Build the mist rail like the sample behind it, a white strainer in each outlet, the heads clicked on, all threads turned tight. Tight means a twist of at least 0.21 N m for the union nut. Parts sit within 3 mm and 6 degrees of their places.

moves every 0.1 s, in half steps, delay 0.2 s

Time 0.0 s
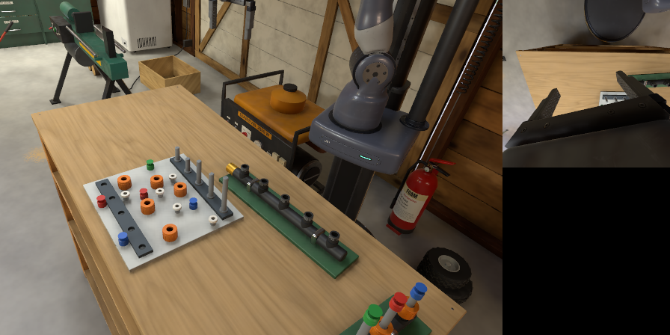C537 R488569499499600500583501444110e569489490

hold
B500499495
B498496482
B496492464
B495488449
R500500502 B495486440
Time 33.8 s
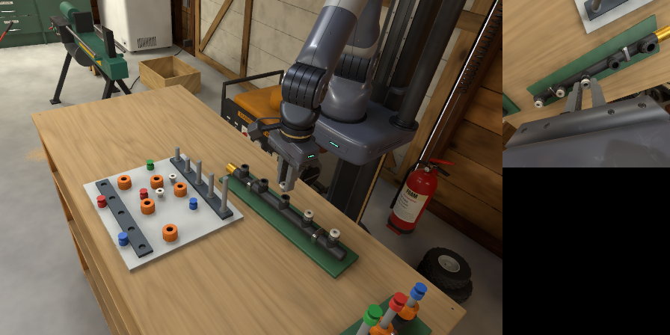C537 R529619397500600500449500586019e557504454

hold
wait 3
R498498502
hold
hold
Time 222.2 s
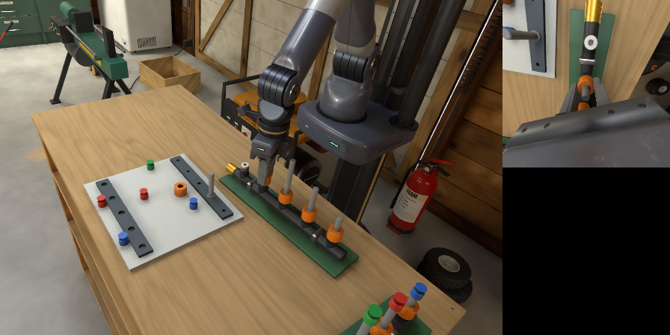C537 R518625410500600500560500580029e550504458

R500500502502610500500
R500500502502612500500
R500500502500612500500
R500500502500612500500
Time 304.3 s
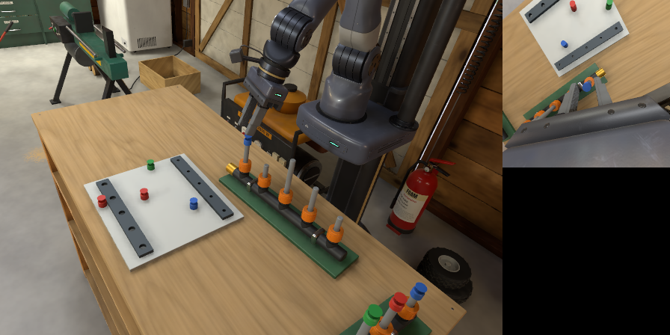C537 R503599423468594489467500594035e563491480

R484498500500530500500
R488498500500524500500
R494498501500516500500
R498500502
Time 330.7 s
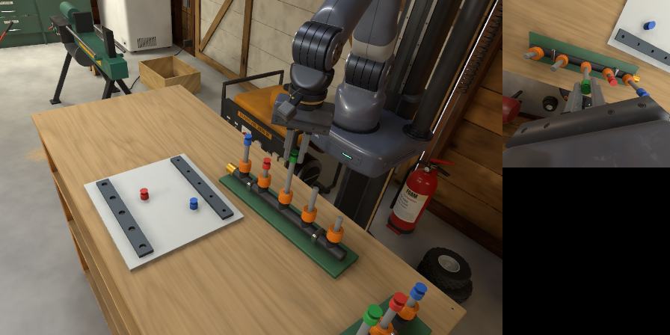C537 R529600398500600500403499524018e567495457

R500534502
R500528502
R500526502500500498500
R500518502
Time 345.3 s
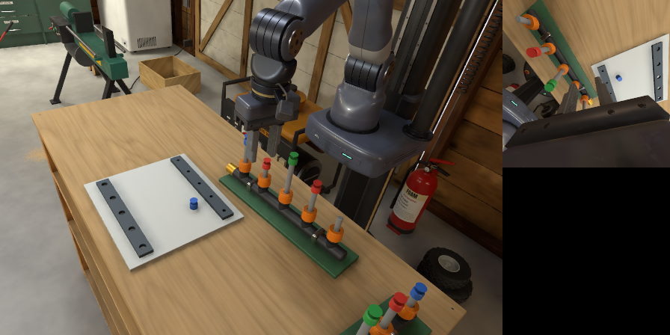C537 R507597391501600500420500440035e555502450

R421560517500446500500
R427570516500446500500
R434578513498444502500
R442580512498446502500
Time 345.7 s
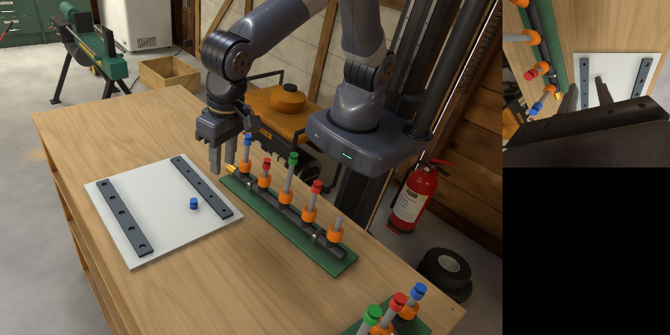C537 R489610395501600500450501413035e542511445

R456570510500458500500
R469556508500470500500
R481536505500482502500
R491520505
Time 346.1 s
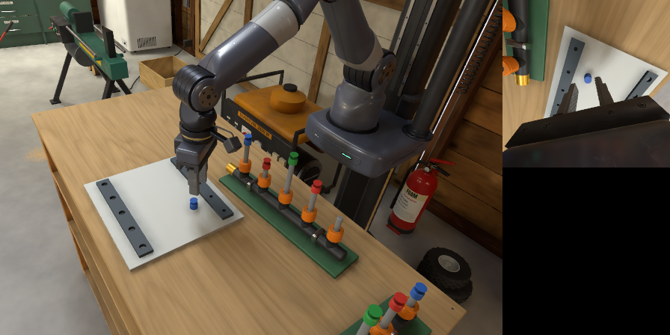C537 R478626396501600500481500402035e532521442

R498508502
hold
hold
hold
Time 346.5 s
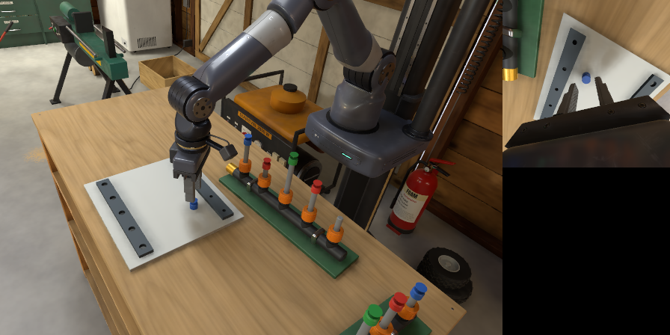C537 R477629397500600500484500401035e531523442

hold
hold
R502498502
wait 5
R502508502
R504520503
R502530502
R502530502
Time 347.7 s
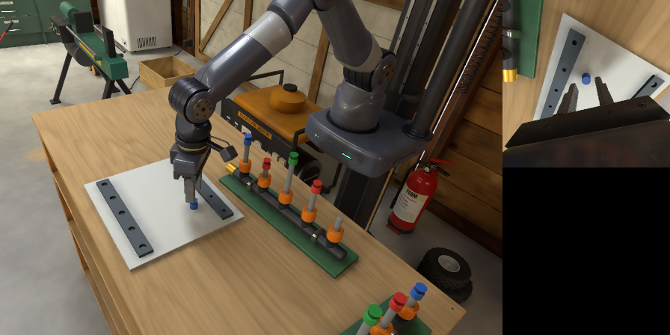C537 R477631397500600500483500401035e530524441

R502528502
R502522502
R502512502
R502506502
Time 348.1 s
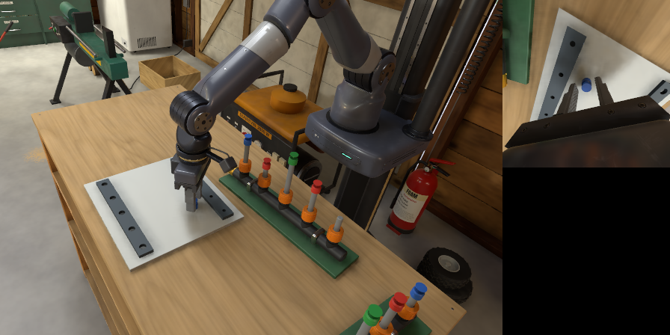C537 R477638397500600500484500401035e529527440

hold
hold
R500498500500500500465
hold
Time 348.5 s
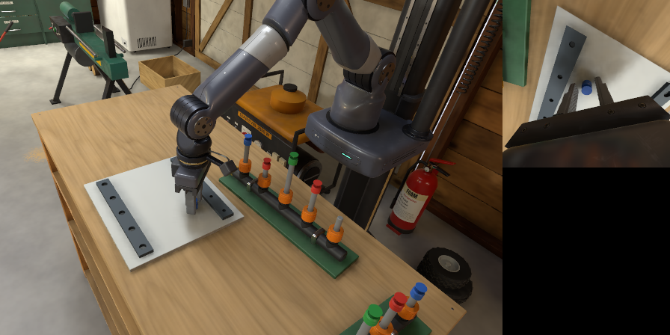C537 R478639397500600500484500401035e528527439

hold
hold
hold
hold
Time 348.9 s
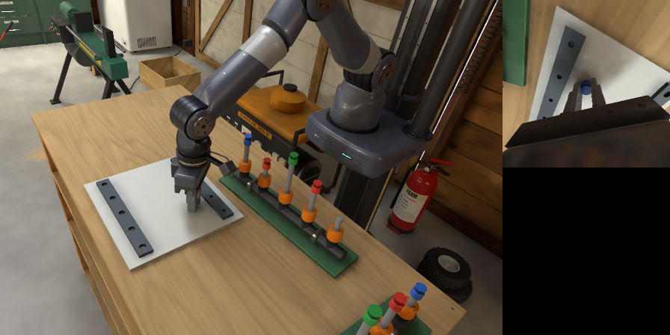C537 R477639397500600500484500401018e528528439

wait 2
R502480502
R506460501498496500500
R521442497498492500500
R536432491500490500500
R553426483500488500500
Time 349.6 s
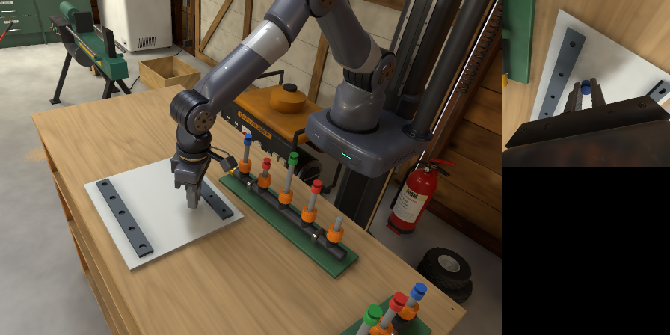C537 R478633396500600499485499401018e531523441

R568430479500486498500
R578436476500486500500
R582442475500486500500
R588444474500484500500
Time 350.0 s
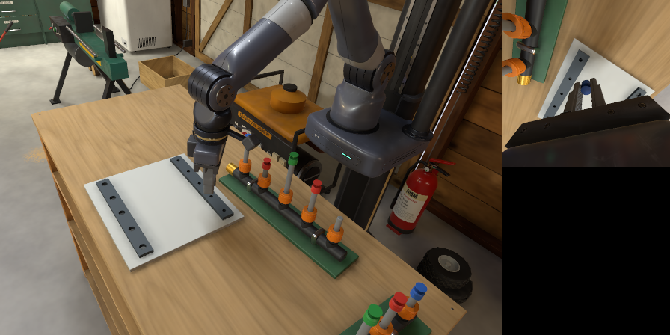C537 R491618392500600499495499400018e543512443

R588450474500486498500
R591458472500486498500
R593462470500486498500
R595466471500486500500
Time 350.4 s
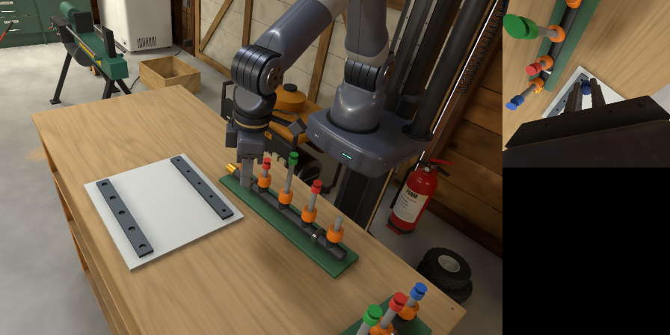C537 R510607386500600500506500400018e555504444

R597472471500486500500
R597482471500484500500
R597492471500484498500
R595510471500486498500
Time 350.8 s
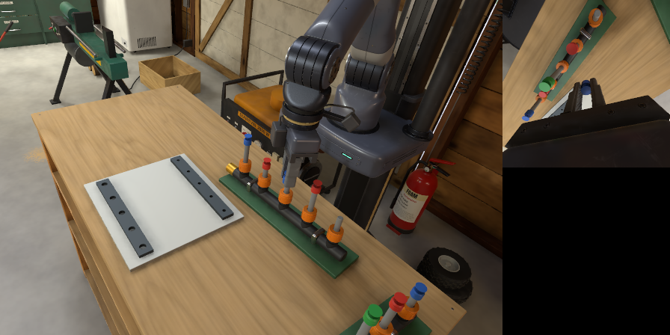C537 R531600379499600500517500401018e566500445

R586528474498486500500
R563542482498488500500
R536548491500492498500
R514538498500496498500
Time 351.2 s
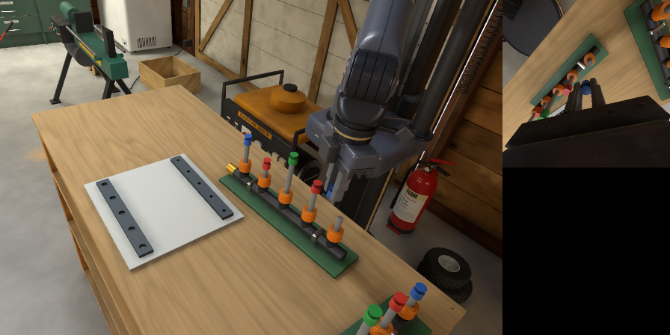C537 R551604373499600500528500404018e572501441

R504522501
R500510502
R500502502
hold
